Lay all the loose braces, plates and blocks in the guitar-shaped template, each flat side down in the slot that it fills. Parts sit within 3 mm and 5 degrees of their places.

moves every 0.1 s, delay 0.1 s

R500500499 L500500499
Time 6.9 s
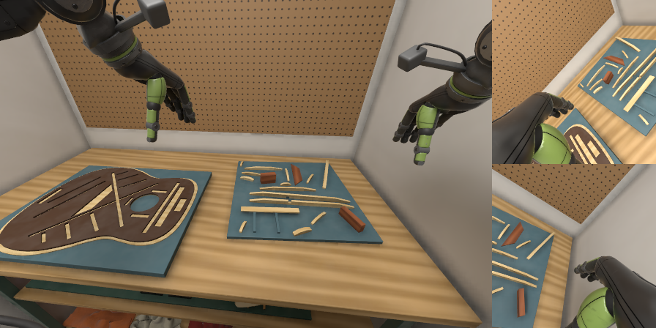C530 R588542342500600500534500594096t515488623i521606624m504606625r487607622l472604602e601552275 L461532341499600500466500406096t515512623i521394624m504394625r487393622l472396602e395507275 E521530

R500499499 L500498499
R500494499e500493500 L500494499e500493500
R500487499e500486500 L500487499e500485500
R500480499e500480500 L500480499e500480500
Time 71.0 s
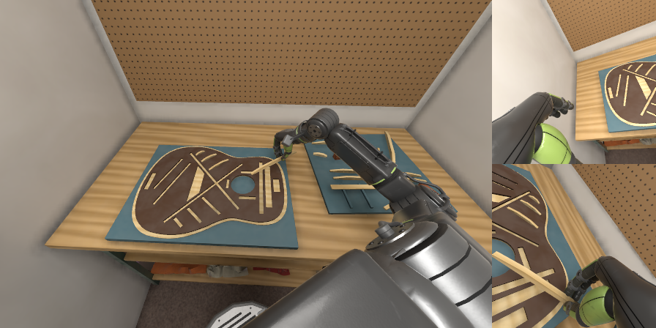C546 R528616372499600503444497583004t515537625i524556626m506556626r490542558l478541553e596593302 L392537272516599503533497406096t515512623i521394624m504394625r487393622l472396602e386513175 E471546

R448501495500490501500
R448500495501490501500
R447500495501491501500
R447501495501491501500
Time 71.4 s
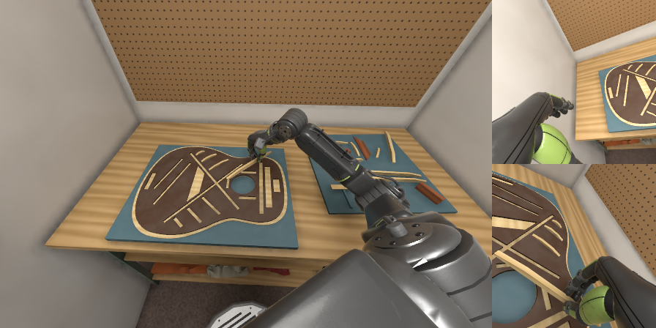C546 R505616370498600503432497573004t516537625i524556626m506556626r490542557l478541552e580599311 L392537272516599503533497406096t515512623i521394624m504394625r487393622l472396602e386513175 E471546

R448501495501491501500
R448501495500491501500
R447500495500491501500
R447500495501491501500
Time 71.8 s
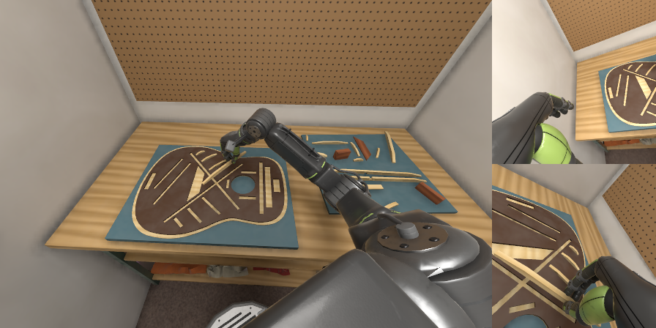C546 R482617368497600503423496563004t516537625i524556626m507556626r490542557l478541552e562601317 L392537272516599503533497406096t515512623i521394624m504394625r487393622l472396602e386513175 E471546

R448501495501491501500
R448501495501491501500
R448501495501491501500
R448504495501491501500
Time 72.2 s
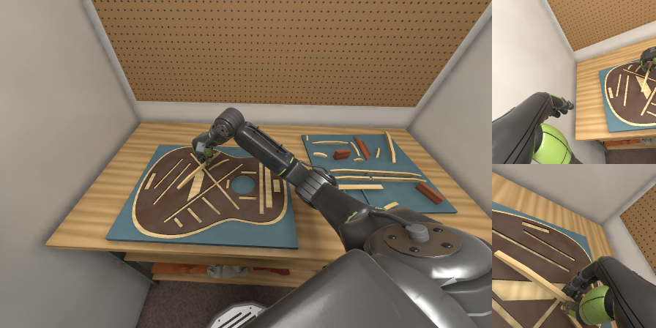C545 R458616370497600503414496552004t516537625i524556626m506556626r490542557l478541552e544599325 L393536276516599503534497406096t515512623i521394624m504394625r487393622l472396602e387512179 E471546

R450508495501491501500
R459514496500493502500
R471519497500495502500
R485520498
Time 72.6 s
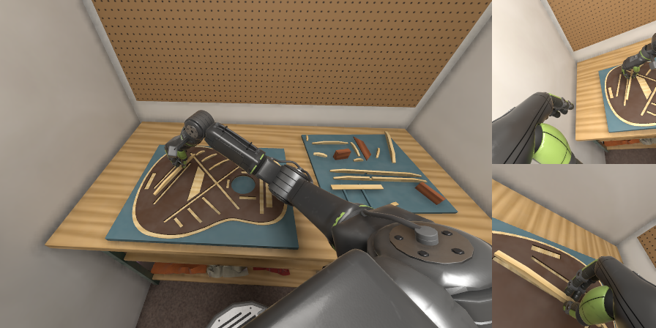C545 R437619368496600503408495540004t516537625i524556626m506556626r490542557l478541552e526595325 L393537276516599503534497406096t515512623i521394624m504394625r487393622l472396602e387512179 E471546

R495517499
R500511499t500509497
hold
hold
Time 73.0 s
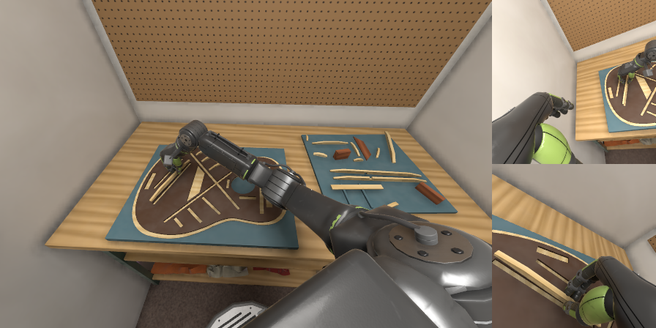C545 R432626367495600503408494538004t516537625i524556626m507556626r490542557l478541552e523597323 L393537276516599503534497406096t515512623i521394624m504394625r487393622l472396602e387512179 E471546

R502500500
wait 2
R502500499
R503500499
hold
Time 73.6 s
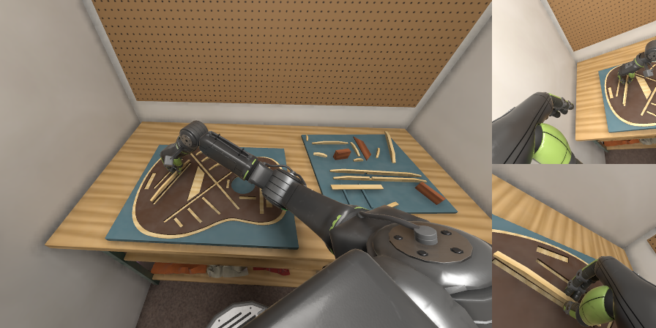C545 R433626367495600503408494538004t515537625i524556626m507556626r490542557l478541552e523597323 L393537276516599503534497406096t515512623i521394624m504394625r487393622l472396602e387512179 E471546

hold
hold
R500503501501499498500
R500506502502499496500
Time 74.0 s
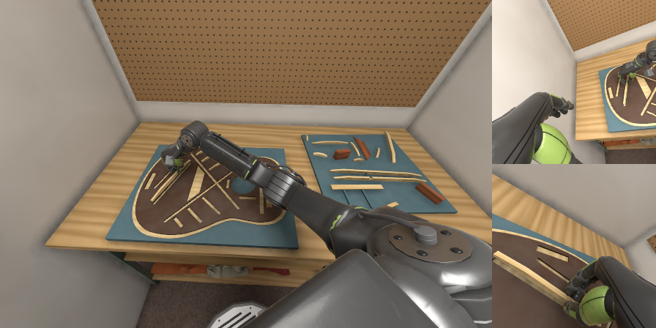C545 R433626367495600503408494538004t515537625i524556626m507556626r490542557l478541552e524597323 L393537276516599503534497406096t515512623i521394624m504394625r487393622l472396602e387512179 E471546

R500505501502500497500
R501504500
R501502499501499500500
R501502499
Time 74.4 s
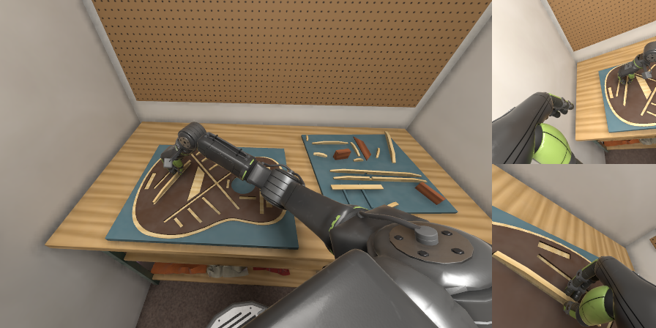C545 R433628368499600505407497537004t515537625i524556626m507556626r490542557l478541552e522596323 L393537276516599503534497406096t515512623i521394624m504394625r487393622l472396602e387512179 E471546

hold
R501501498500501500500
R500501497501501500500
R500501497501500499500
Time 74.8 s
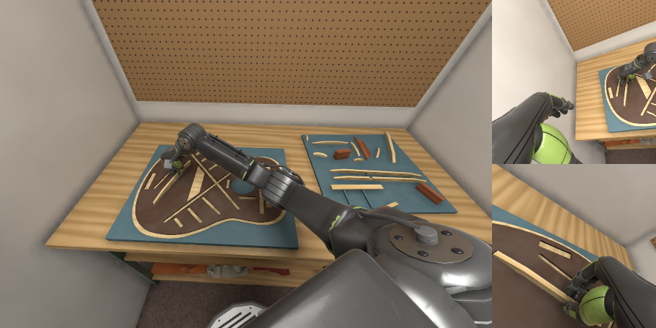C545 R433629367499600506407496537004t515537625i524556626m507556626r490542557l478541552e522597323 L393537276516599503534497406096t515512623i521394624m504394625r487393622l472396602e387512179 E471546

hold
hold
hold
R501500499499500501500
R501501499499500502500
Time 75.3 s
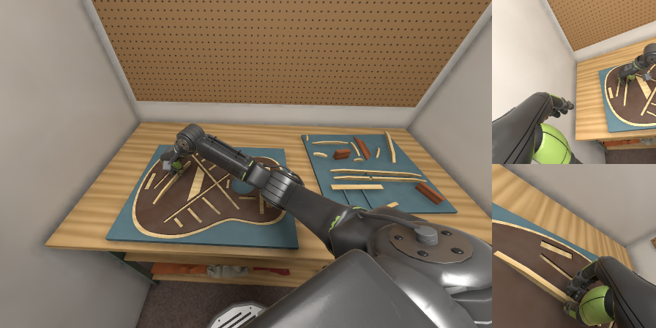C545 R433629367499600506407497537004t515537625i524556626m507556626r490542557l478541552e522597323 L393537276516599503534497406096t515512623i521394624m504394625r487393622l472396602e387512179 E471546

R500502500499500502500
R500501500499499501500
R501501500499500500500
R503501499499501500500
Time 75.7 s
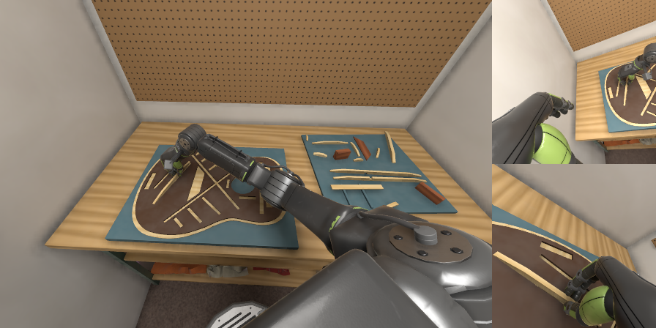C545 R432629367498600505407496536004t515537625i524556626m507556626r490542557l478541552e522597323 L393536276516599503534497406096t515512623i521394624m504394625r487393622l472396602e387512179 E471546

R503502499499501501500
R501502500499500501500
hold
hold
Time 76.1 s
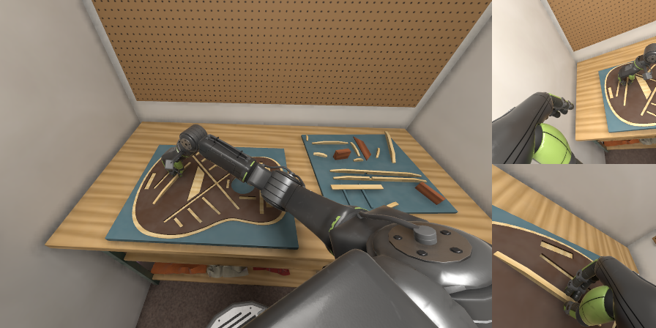C545 R433630367497600503407496537004t515537625i524556626m507556626r490542557l478541552e523597323 L393536276516599503534497406096t515512623i521394624m504394625r487393622l472396602e387512179 E471546

hold
Rt500505499i500498499m500498499 L503508496500502500500
Rt501500500i500499500m500499500 L505517492499504499500
Rt500498500i500502500m500502500 L506526487499505498500
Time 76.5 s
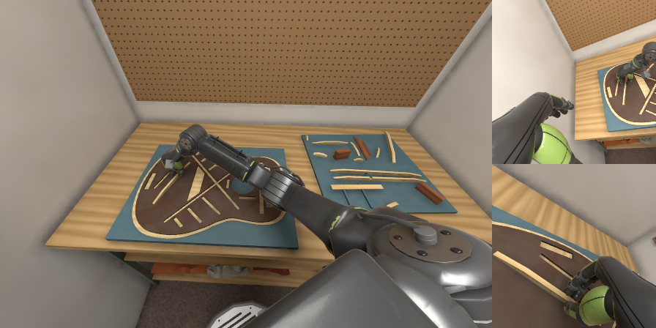C546 R433633366497600503408496538005t515536625i524556626m507556626r490542557l478541552e522600321 L393541275516599502531497405096t515512623i521394624m504394625r487393622l472396602e385516178 E471546

Rt500496500i500504500m500504500 L506534483499506498500
R501498500t500493499i500508499m500509499r500500502l500500502 L507541480498508497500
R501495500i500506500m500507500l500500503 L508544479498508496500
R501491500t500497499m500503500r500498506l500499503 L507546479498507495500
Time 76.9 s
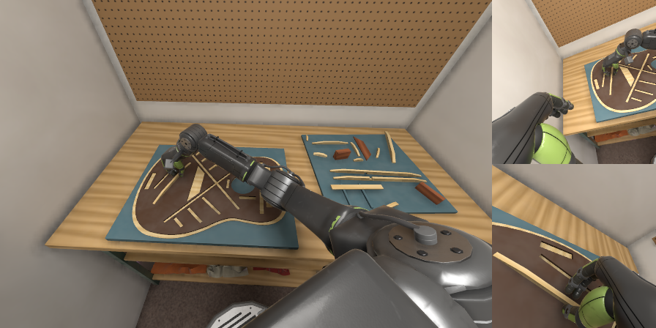C545 R433629367497600503407496537019t515530624i524563625m507564625r490542559l478541554e522597323 L397557267522598498520493402096t515512623i521394624m504394625r487393622l472396602e380535173 E471546

R504486500l500500503 L507547480498506495500
R516477504499503500500t500501500r500500503 L506548480497505494500e498584507
R531471510499506500500r500500502 L506548480497503494500e509581505
R543477514500508500500r500500502l501500501 L505548480497502493500e519572500
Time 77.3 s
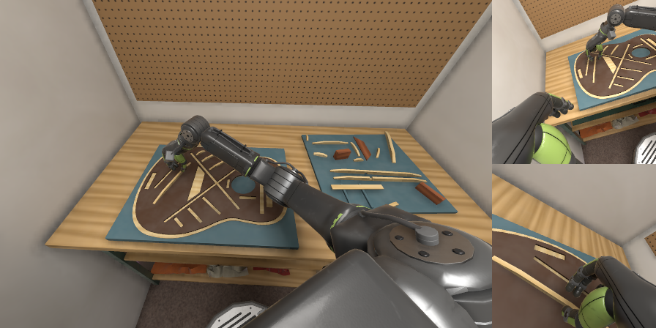C545 R437621369497600502408496540019t515529624i524564626m507564625r490541563l478541557e525596324 L399574259529596494513490401096t515512623i521394624m504394625r487393622l472396602e379562174 E471546

R550487515500510499500 L505548480497501492500e527561494
R552496516499511499500r500500501 L505548480496499492500
R552498516499511500500r500500501l500499501 L504548481496497492500
R553500516500510500500 L504549482497496492500
